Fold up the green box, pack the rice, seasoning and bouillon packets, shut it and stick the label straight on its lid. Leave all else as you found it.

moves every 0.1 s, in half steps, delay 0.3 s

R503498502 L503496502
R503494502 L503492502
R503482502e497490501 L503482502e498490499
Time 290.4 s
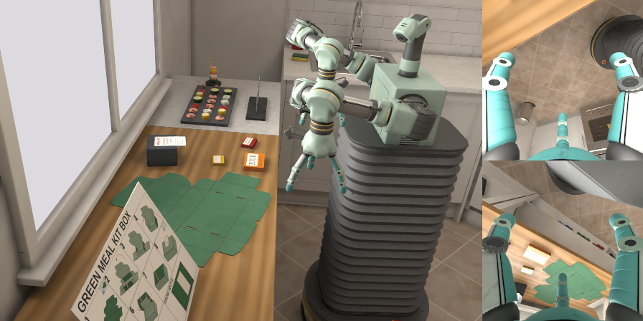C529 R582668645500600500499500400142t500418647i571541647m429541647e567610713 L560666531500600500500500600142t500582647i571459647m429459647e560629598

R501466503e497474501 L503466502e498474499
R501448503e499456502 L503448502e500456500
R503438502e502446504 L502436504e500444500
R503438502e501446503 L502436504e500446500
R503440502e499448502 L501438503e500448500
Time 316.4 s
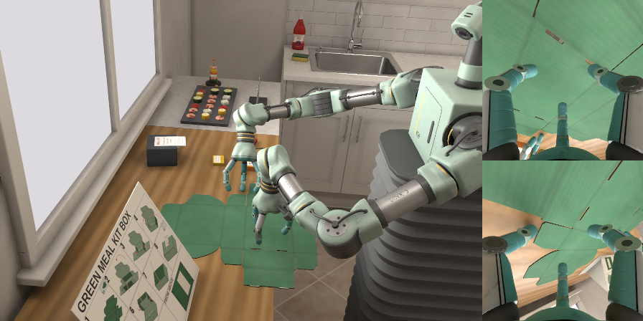C529 R514709587497585447495447416085t500450647i543525647m457525647e583653641 L532710533500600504450504414085t500550647i543475647m456475647e567663470

L510512494501500526500
L509512496500498528500
L509512496501498531500
R500498493 L507512495499498530500
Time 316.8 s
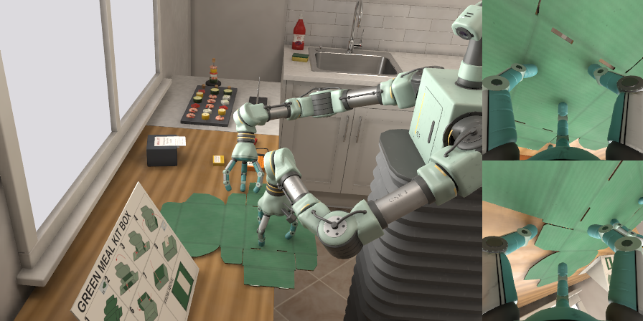C529 R514709587497585447495447416085t500450647i543525647m457525647e583653641 L534716535495600501445498416085t500550647i544475646m457475646e569668473

R499498467 L505512496500500521500
R498498441 Lm499499501
R498498443 L500514496
Li500499502m499498502
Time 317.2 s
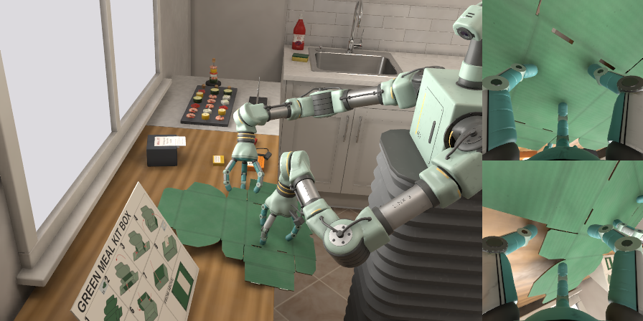C529 R514709587497585447495447416085t500450647i543525647m457525647e582653640 L535715535479598502446490416085t500550647i544475646m457475646e573672470

Lm499498501
R501498498t500501500 Lm499498501
hold
Lm499497501
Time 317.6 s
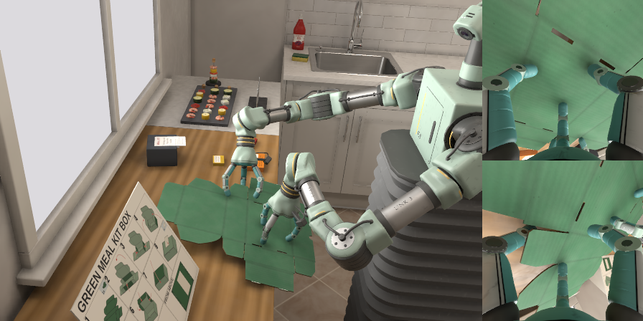C529 R513709579497585447495447415085t500449647i543525647m457525647e580654636 L536715535475597503446489416084t500550647i544475646m456476646e573673469

hold
R500500500 Lm498497501
R499500502t500501500 Li500499502
hold
R500500500 Lm498496501
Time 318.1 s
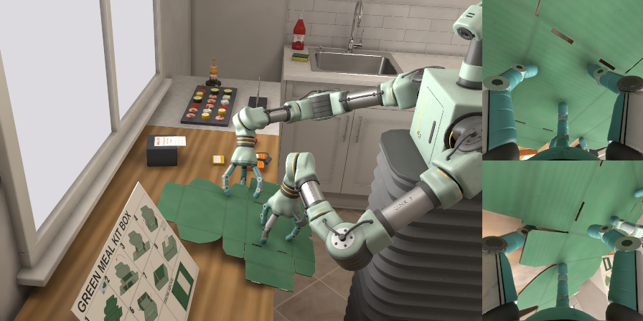C529 R513709579497585447495447416085t500449647i543525647m457525647e580654636 L536715535475597503446489416084t500550647i544475646m457476647e573673469

Rt500501500 Li500498502
hold
Rm499500500
R500498500t500507500i494497500m505496500 L499516497497498498500i501499501
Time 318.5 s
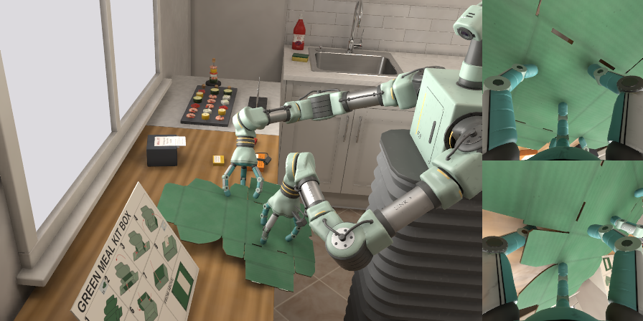C529 R513710579497585447495447416085t500450647i543525647m457526647e580654636 L536715535475597503446489416084t500550647i543475647m457475647e573672469

R500496504t500501500i490494500m510494500 L495518497496498484500
R499486502t500499500i490494500m510494500 L492520498497498470500
R495466485i490494500m510494500 L490522497495500460500
R493452461i489494500m511494500 L494524499495500465500
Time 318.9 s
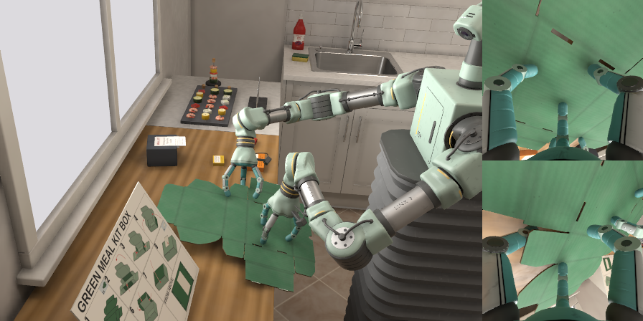C529 R513710579497585447495447416079t500453647i541524647m459524647e580654636 L535715535476597503446489416085t500550647i543475647m457475647e573672469

R491456439i489494500m511494500 L498528496493500477500m497496501
R492474426i490494500m510494500 L502532497492498490500i500499501
R493500422t500510499i493496496m507496496 L506538497489498498500e511520525
R495522425t500520497i484490491m516490491 L506542497488498500500i499499501m495496501
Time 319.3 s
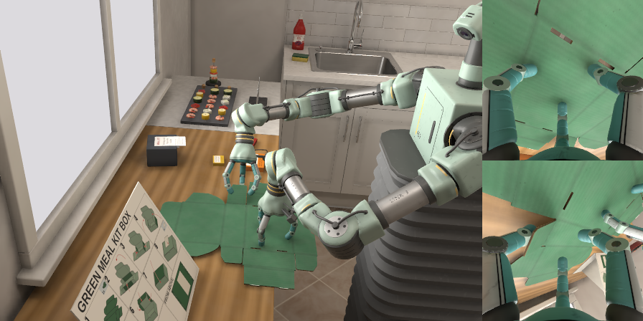C529 R512704576497584446495446416062t500450647i528517647m471517647e579652636 L534716535498600501445500417085t500550647i544474647m458475647e569668473

R497548438t500524495i481489487m519489487 Li498499501
R497554454500500500500t500517497i487492494m513492494
R497542477t500514497i489494496m511494496 Lm494496503
R497520494t500510498i492496499m508496499 Li497499502m493496503
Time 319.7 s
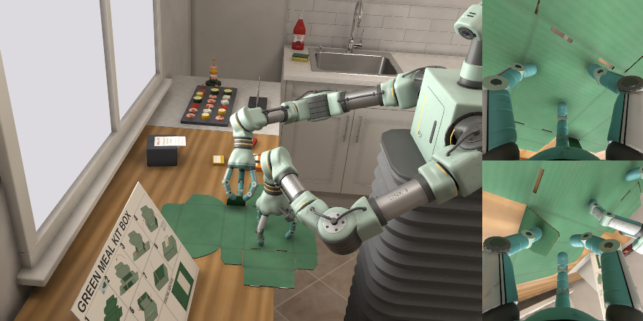C529 R511704563497585447495447415032t500461645i514508642m485508642e575651628 L534716536500600499445499416085t500550647i546475646m458475645e568667476

R500508504t500510498i491496497m509496497 Li496499502
R501496510506500501500t500509498i491496496m509496496 Lm492496503
R501478522519500499500t500497506i515511508m485511508 Li495499503m492496504
R500462532533500499500t500493507 Lm491496504
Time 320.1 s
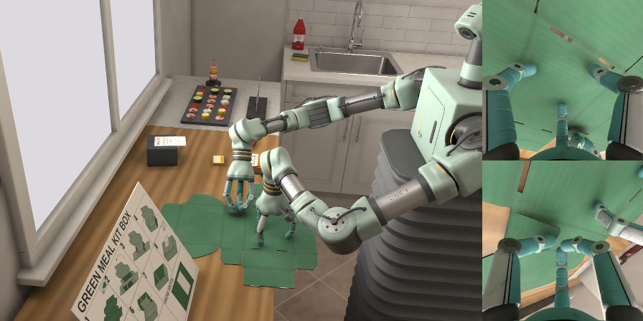C529 R511711559497585447495447415005t500480641i506501639m494501639e574655622 L534716536500600499445499416085t500550647i546475646m458475645e568667477

R499460537543500497500t500491506m486510506 Li494499503
R500470539548500498500t500495502 L507542492490498501500i494498502m490495503
R500484544548500498500t500496501i502501500m498501500
R499494550548500498500t500499500 Li494498502m489495503
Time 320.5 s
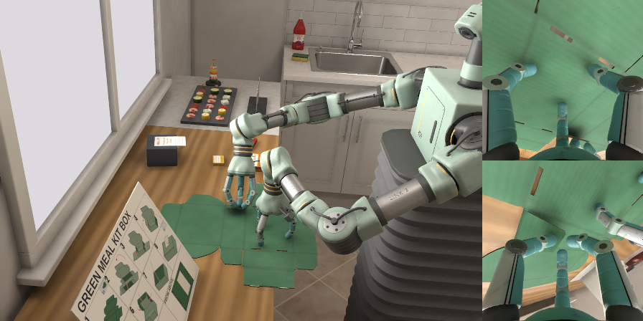C529 R511708563497591458495458410023t500479646i517509646m483509646e573652623 L534716536500600499445499416085t500550647i546475646m458475646e568667476

R499500553546500497500t500501499
R498502547540500498500 Li494499502
R498502531526500499500 Lm489495503
L506544497i493499501m488495502
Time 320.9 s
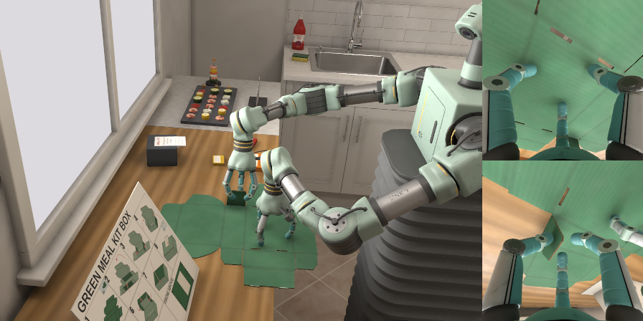C529 R511705571499599485495485401031t500475647i520511646m480511646e569643621 L534716536500600499445499417085t500550647i545474647m458475646e568667476

R498500503503500499500
hold
Lm487495502
R499500502t500505500i496498500m504498500 Li493499501
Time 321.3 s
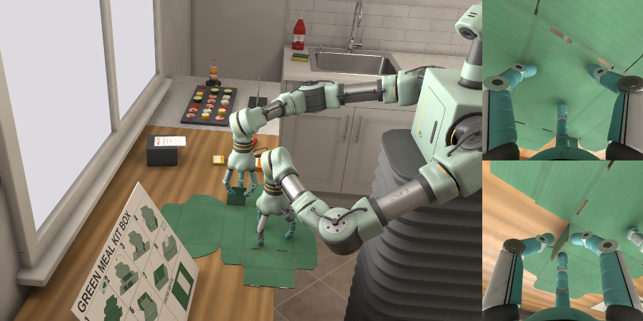C529 R511705577499600500495500400030t500477646i520511646m480511646e567640619 L534716536500600499445499417085t500550647i545474647m458475647e568667476

Lm487495502
Li492499501
Rt500505500i496498500m504498500 Lm486495502
Rt500505500i496498500m504498500
